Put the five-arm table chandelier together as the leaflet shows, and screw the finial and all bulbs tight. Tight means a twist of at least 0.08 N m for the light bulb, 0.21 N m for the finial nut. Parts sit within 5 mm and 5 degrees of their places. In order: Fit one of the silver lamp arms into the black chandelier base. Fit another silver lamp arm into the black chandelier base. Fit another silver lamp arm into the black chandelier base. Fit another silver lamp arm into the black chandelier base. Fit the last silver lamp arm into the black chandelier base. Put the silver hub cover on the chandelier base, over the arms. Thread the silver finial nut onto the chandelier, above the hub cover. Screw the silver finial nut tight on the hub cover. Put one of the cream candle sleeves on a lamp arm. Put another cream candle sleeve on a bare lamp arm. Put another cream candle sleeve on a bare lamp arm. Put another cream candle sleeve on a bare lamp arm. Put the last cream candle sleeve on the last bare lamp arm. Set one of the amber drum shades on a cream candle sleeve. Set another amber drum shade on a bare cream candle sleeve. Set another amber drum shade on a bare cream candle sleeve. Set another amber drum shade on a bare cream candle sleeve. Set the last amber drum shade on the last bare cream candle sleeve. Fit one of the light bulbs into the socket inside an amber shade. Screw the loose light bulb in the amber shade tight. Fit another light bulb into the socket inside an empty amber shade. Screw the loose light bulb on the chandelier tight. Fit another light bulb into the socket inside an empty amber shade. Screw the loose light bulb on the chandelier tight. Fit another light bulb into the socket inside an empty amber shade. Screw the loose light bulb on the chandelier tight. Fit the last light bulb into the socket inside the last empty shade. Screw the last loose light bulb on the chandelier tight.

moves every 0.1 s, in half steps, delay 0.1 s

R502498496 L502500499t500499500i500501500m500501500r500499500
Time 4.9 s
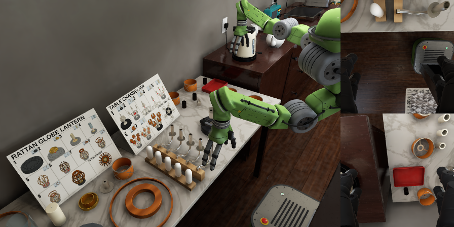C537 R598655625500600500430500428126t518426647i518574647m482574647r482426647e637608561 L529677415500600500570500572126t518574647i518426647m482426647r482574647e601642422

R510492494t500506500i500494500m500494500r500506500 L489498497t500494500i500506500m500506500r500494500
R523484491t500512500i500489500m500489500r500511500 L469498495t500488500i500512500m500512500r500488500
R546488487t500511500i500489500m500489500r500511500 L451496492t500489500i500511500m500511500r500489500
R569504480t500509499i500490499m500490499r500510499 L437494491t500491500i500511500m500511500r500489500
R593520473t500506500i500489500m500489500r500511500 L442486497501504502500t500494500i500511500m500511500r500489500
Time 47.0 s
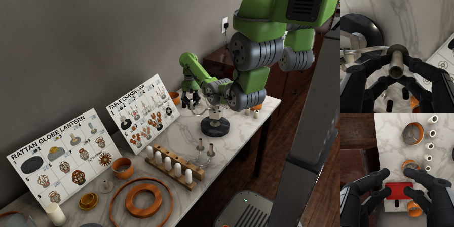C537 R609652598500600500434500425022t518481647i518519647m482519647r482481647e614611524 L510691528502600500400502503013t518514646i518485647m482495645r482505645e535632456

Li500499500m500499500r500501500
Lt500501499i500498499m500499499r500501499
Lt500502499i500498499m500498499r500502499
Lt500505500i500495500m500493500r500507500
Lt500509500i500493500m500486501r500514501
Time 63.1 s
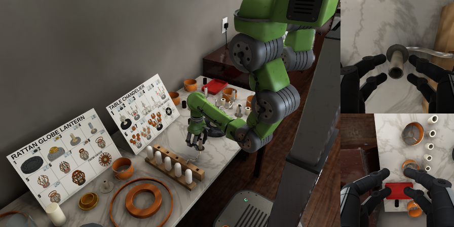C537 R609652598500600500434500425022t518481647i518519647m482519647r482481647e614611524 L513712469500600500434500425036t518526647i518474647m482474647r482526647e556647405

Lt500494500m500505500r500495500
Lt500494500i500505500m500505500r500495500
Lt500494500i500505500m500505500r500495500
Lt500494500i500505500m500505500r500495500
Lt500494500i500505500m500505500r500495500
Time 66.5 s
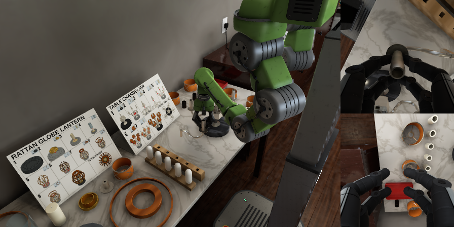C537 R609652598500600500434500425022t518481647i518519647m482519647r482481647e614611524 L522687477499600499402499522013t518514647i518485646m482495646r482505646e553638408

L523476517500578500500
L523478517501580499500
L523478517500580497500
L523476517500578500500
L524476519500578500500
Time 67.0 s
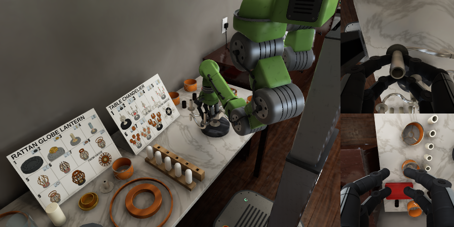C537 R609652598500600500434500425022t518481647i518519647m482519647r482481647e614611524 L528681483500600499442501582013t518514647i518485646m482495646r482505646e551633411

L524478519500578500500
L523478517500576497500
L522482516500570497500
L518494511501558499500
L512508508500546500500
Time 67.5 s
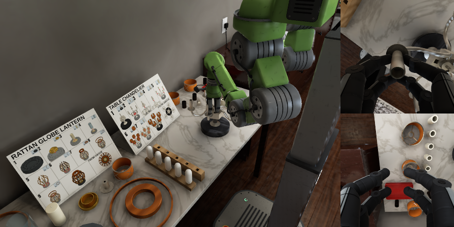C537 R609652598500600500434500425022t518481647i518519647m482519647r482481647e614611524 L535676488500600498509502600013t518514647i518485646m482495646r482505646e550627415

L508522503500530500500
L507528502501516499500
L503520500
L500508497
hold
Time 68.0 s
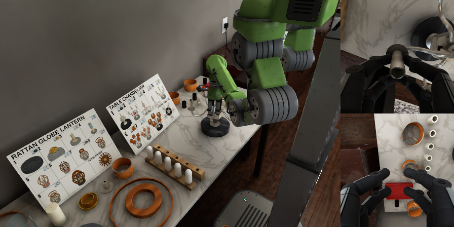C537 R609652598500600500434500425022t518481647i518519647m482519647r482481647e614611524 L537681490500600498534502594013t518514647i518485646m482495646r482505646e550629415

L500498497501500501500
L500498497
hold
L500502497
L500506497501498499500
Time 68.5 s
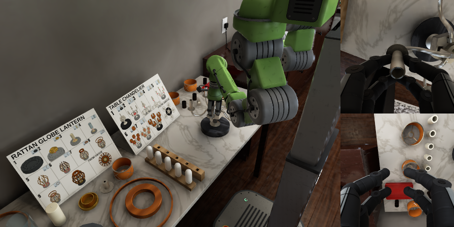C537 R609652598500600500434500425022t518481647i518519647m482519647r482481647e614611524 L537681490499600499534501594013t518514647i518485646m482495646r482505646e550629415

L500512497
L500516497500498500500
L501516499
L500516497
hold
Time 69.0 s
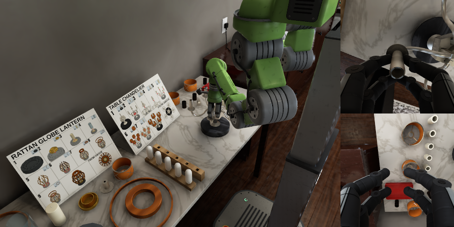C537 R609652598500600500434500425022t518481647i518519647m482519647r482481647e614611524 L537685490500600499532501595013t518514647i518485646m482495646r482505646e550630415

L500502497
hold
hold
hold
hold
L500508497
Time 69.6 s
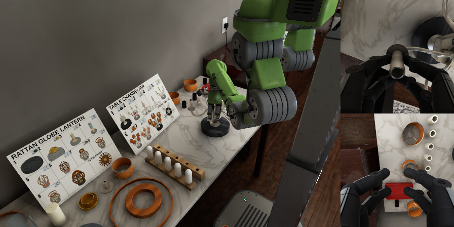C537 R609652598500600500434500425022t518481647i518519647m482519647r482481647e614611524 L537686490500600499532501595013t518514647i518485646m482495646r482505646e550631415

L500518497499500501500
L500522500
L500520500t500487495i500516494m500516492r500484492
L500512497t500496498i500506498m500506497r500494497
Lt500501500i500499500m500499500r500501500
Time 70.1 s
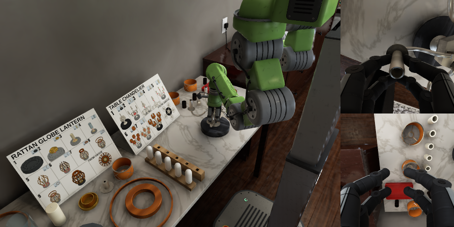C537 R609652598500600500434500425022t518481647i518519647m482519647r482481647e614611524 L537691490499600498532502595014t518514647i518485646m482495646r482505646e550633415

Lt500502500m500499500r500501500
Lt500502500i500499500m500499500r500501500
Lt500502500i500499500m500498500r500502500
Lt500505500i500495500m500493500r500507500
Lt500507500i500490500m500486500r500514500
Lt500505500
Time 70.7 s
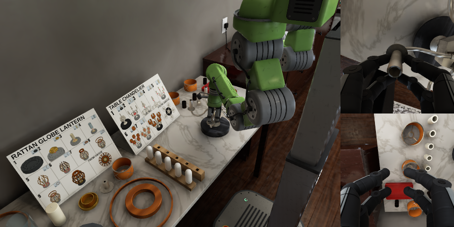C537 R609652598500600500434500425022t518481647i518519647m482519647r482481647e614611524 L537691490499600498532502595022t518518647i518480647m482491646r482509646e550633415

Lt500502500i500497500m500491501r500509501
Li500502500
Li500504500m500498500r500502500
hold
hold
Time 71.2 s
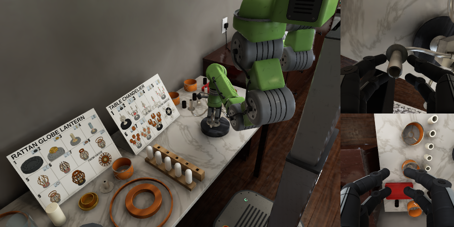C537 R609652598500600500434500425022t518481647i518519647m482519647r482481647e614611524 L537691490499600498532502595032t518523647i518475647m482478647r482522647e550633415

L500480497t500505500i500495500m500494500r500506500
L500460497
L500442497
L499432496
L491436492500498500500
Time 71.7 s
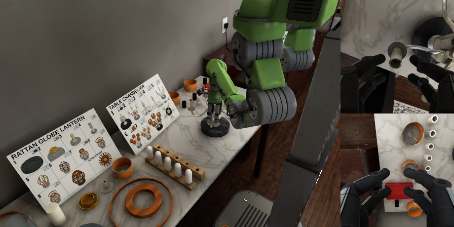C537 R609652598500600500434500425022t518481647i518519647m482519647r482481647e614611524 L537684490499600498532502595040t518528647i518472647m482472647r482528647e550630415

L475450490500496500500e498486507
L452474481499490499500e498500504
L428498473500484500500e497506500
L407520464500482500500
L395532459500480500500
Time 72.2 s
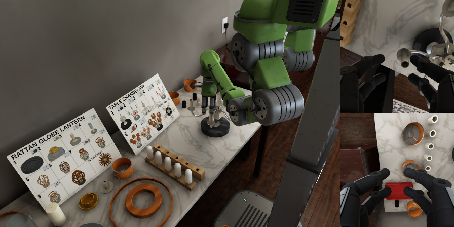C537 R609652598500600500434500425022t518481647i518519647m482519647r482481647e614612524 L527674487500600499525501597041t518528647i518471647m482472647r482528647e550627415

L389536456500478503500
L390536453500476503500
L390538451500476503500
L391538446500476503500
L394538444500478503500
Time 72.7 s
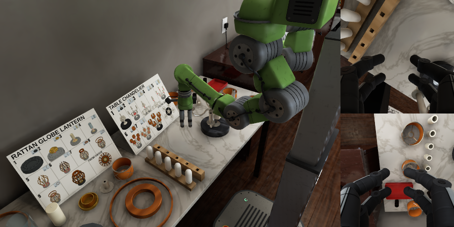C537 R609652598500600500434500425022t518481647i518519647m482519647r482481647e614612524 L498683475501600499505501600041t518528647i518471647m482472647r482528647e547631418

L396538440500476503500
L398538436500476503500
L401538433500476503500
L402538429500478503500
L405538426501478504500
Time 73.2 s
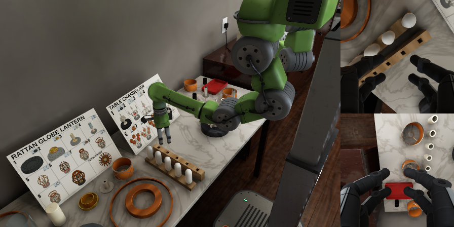C537 R609652598500600500434500425022t518481647i518519647m482519647r482481647e614612524 L470693459501600499483501599041t518528647i518471647m482472647r482528647e536634422

L408536423501476504500
L409536421500476503500
L412536418500476503500
L414536418500478503500
L423534424500480503500
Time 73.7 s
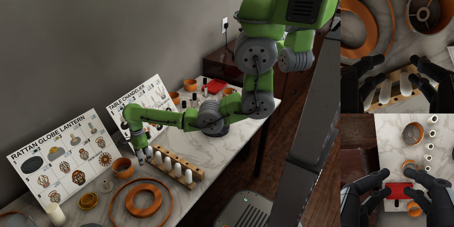C537 R609652598500600500434500425022t518481647i518519647m482519647r482481647e614612524 L445704439501600500462500593041t518528647i518471647m482472647r482528647e520635421

L435528435500482503500
L451520450500486503500
L467512465500490503500
L484506482
hold
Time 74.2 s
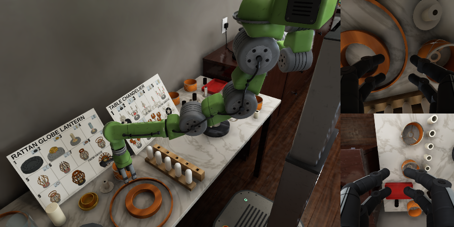C537 R609652597500600500434500425022t518481647i518519647m482519647r482481647e614611524 L429711423501600500449500586041t518528647i518471647m482472647r482528647e505633417

hold
L500498500
hold
B501501500
B508504500
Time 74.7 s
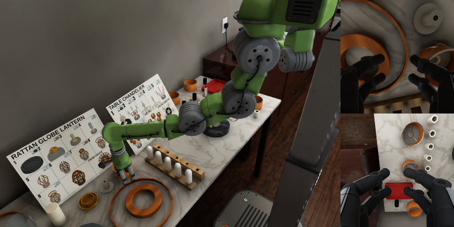C537 R609652597500600500434500425022t518481647i518519647m482519647r482481647e614612524 L429711423500600500449500586041t518528647i518471647m482472647r482528647e504633417

L501500499 B520509500
B532515500
B538519500
B539519500
B532515501
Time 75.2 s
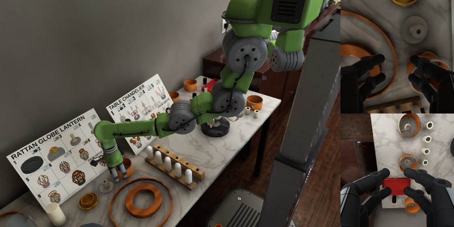C537 R598652601500600500434500425022t518481647i518519647m482519647r482481647e601612527 L417710426499600500449499586041t518528647i518471647m482472647r482528647e491633420

B520510501
hold
hold
hold
hold
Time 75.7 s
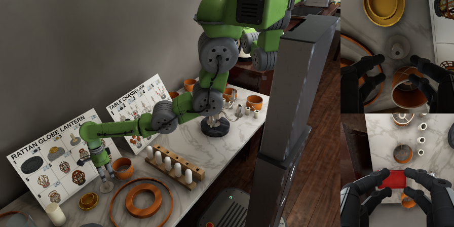C537 R586652603500600500434500425022t518481647i518519647m482519647r482481647e591611529 L406711429500600500449500586041t518528647i518471647m482472647r482528647e483633423

hold
hold
hold
hold
hold
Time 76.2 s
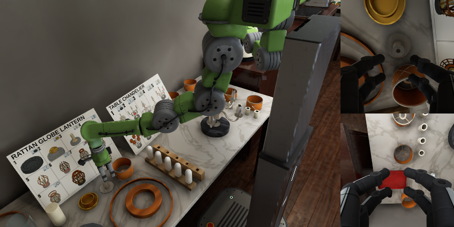C537 R585652604500600500434500425022t518481647i518519647m482519647r482481647e591612530 L406712429500600500449500586041t518528647i518471647m482472647r482528647e481633423

hold
L504514499
R498500501 L500536503
L498548504
L500550503
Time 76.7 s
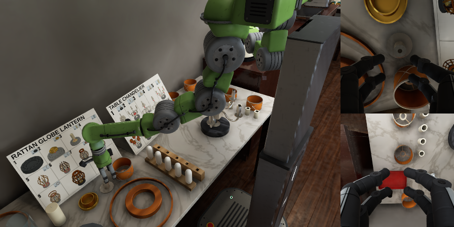C537 R587652604500600500434500425022t518481647i518519647m482519647r482481647e591611530 L407714429500600500449500586041t518528647i518471647m482472647r482528647e481633423

L502544499
L503534497
L503516497500500503500
L504504499
hold
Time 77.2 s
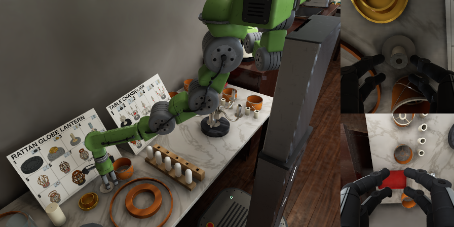C537 R586652604500600500434500425022t518481647i518519647m482519647r482481647e591611530 L406725429500600500449500586041t518528647i518471647m482472647r482528647e478635423

Lt500497500i500503500m500503500r500497500
Lt500494500i500505500m500505500r500495500
Li500505500m500505500r500495500
Lt500494500i500505500m500505500r500495500
Lt500494500i500505500m500505500r500495500
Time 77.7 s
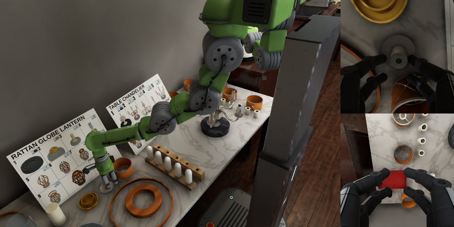C537 R586652604500600500434500425022t518481647i518519647m482519647r482481647e591611530 L406725429500600500449500586032t518523647i518475647m482476647r482524647e479635423

Lt500494500i500505500m500505500r500495500
Lt500500499i500505500m500505500r500495500
Li500501500m500505500r500495500
Lm500505500r500495500
Lm500505500r500495500
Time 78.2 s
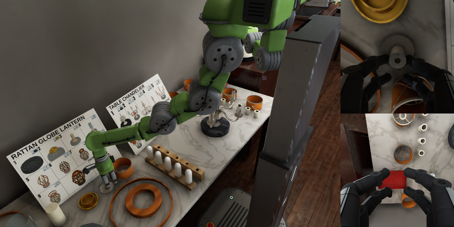C537 R586652604500600500434500425022t518481647i518519647m482519647r482481647e591611530 L406725429500600500449500586023t518520646i518480647m482483647r482517647e479635423

Lm500505500r500495500
Lt500501501m500505500r500495500
Lm500505500r500495500
Lm500505500r500495500
Lm500505500r500495500
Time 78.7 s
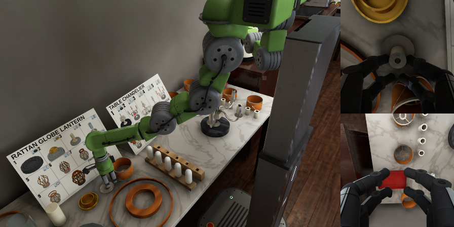C537 R586652604500600500434500425022t518481647i518519647m482519647r482481647e591611530 L406725429500600500449500586025t518521647i518480647m482490647r482510647e479635423

Lt500496498i500505498m500504498r500496498
Lt500491497i500513496m500510495r500490495
Lt500486495i500519493m500516491r500484491
Lt500489496i500517494m500514492r500485492
Lt500488496m500515493
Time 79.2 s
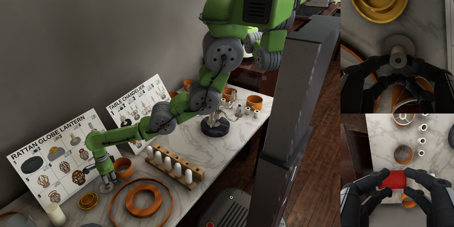C537 R586652604500600500434500425022t518481647i518519647m482519647r482481647e591611530 L406725429500600500449500586019t518518646i518483646m482495645r482506645e479635423

Li500517494m500515493
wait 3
L502480499
L502458499
L502436499i500516493m500516492r500484492
L507426502t500494498i500509496m500519490r500480490
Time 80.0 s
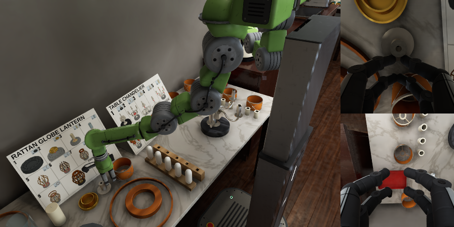C537 R586652604500600500434500425022t518481647i518519647m482519647r482481647e591611530 L406721429499600500449500586000t518509643i518494642m482495645r482506645e480635423

L522428516
L532442528t500503504i500495505m500501501r500499501
L523468520t500502503r500499501
L508490506t500500503i500498504
Lt500497501i500502502
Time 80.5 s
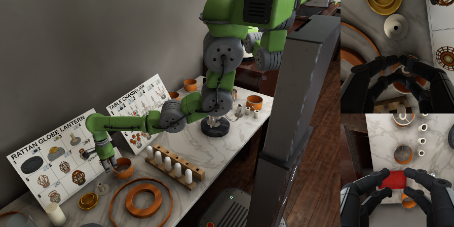C537 R586652604500600500434500425022t518481647i518519647m482519647r482481647e591611530 L411705433499600500449499586001t518510646i518493645m482493647r482507647e488634424

Lt500495500i500504500
Lt500497499i500504498m500505498r500495498
Lt500492496i500511494m500513494r500487494
L500498497t500495497i500508496m500510496r500490496
L489508491500494500500t500499499i500503498m500505497r500495497
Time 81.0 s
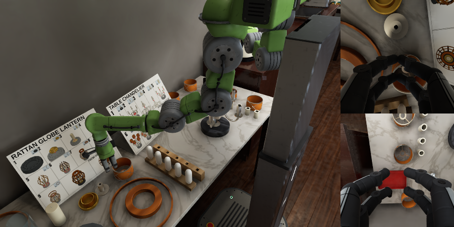C537 R586652604500600500434500425022t518481647i518519647m482519647r482481647e591611530 L411706433500600500449500586000t518507646i518494646m482494647r482506647e487634424

L476518481500484500500t500507500i500494500m500495499r500505499
L458530468500476500500t500512500i500487500m500487499r500513499
L446538460500470500500i500487501m500487500r500513500
L450534464501474502500m500491501r500509501
L462526472501480502500
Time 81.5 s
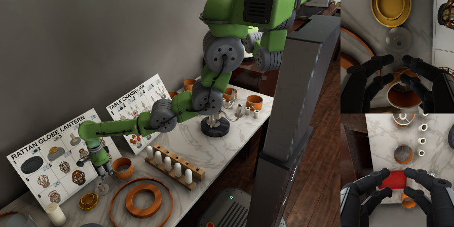C537 R586652604500600500434500425022t518481647i518519647m482519647r482481647e591611530 L402712427501600500436501576016t518517646i518485646m482484646r482515646e477631423

L480514483500488503500i500499500
hold
hold
hold
L503498500500500500500
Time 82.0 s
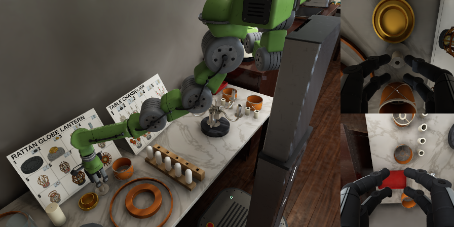C537 R586652604500600500434500425022t518481647i518519647m482519647r482481647e591611530 L397716423500600500428500570022t518519646i518481647m482481647r482519647e470629421

hold
L502502499
L502518499
L500536500
L500544500
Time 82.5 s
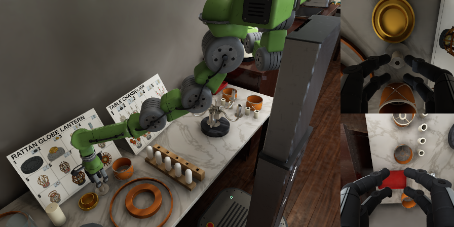C537 R586652604500600500434500425022t518481647i518519647m482519647r482481647e591611530 L397717424500600500428500570022t518519646i518481647m482481647r482519647e470629421

L500540500
L502526499
hold
hold
Lt500499500i500502500m500503500r500497500
